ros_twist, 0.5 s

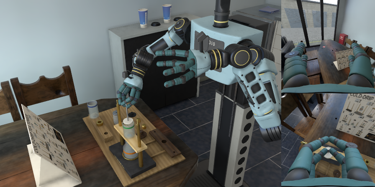R 525 -51 345, 64 26 -73, 38 -93 0, 0, tips 18 -4 130, 19 9 130, -19 10 132, -19 -9 132. L 518 271 645, 93 -37 -7, -37 -93 2, 112, tips 19 66 131, 19 -66 131, -19 -66 131, -19 66 131. Base. Camera 900 886 992, -38 -77 -51, -88 47 -6

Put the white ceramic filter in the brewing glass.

right_twist: {linear: {x: -0.001, y: 0.000, z: -0.038}, angular: {x: 0.00, y: 0.00, z: 0.00}}
right_gripper: {position: 0.000}
right_thumb: {thumb_x: 0.000, thumb_y: 0.000, thumb_z: 0.000}
right_index: {index_x: 0.000, index_y: 0.000, index_z: 0.000}
right_middle: {middle_x: 0.000, middle_y: 0.000, middle_z: 0.000}
right_ring: {ring_x: 0.000, ring_y: 0.000, ring_z: 0.000}
left_twist: {linear: {x: 0.000, y: 0.000, z: 0.000}, angular: {x: 0.00, y: 0.00, z: 0.00}}
left_gripper: {position: 0.112}
left_thumb: {thumb_x: 0.000, thumb_y: 0.000, thumb_z: 0.000}
left_index: {index_x: 0.000, index_y: 0.000, index_z: 0.000}
left_middle: {middle_x: 0.000, middle_y: 0.000, middle_z: 0.000}
left_ring: {ring_x: 0.000, ring_y: 0.000, ring_z: 0.000}
cmd_vel: {linear: {x: 0.000, y: 0.000}, angular: {z: 0.000}}
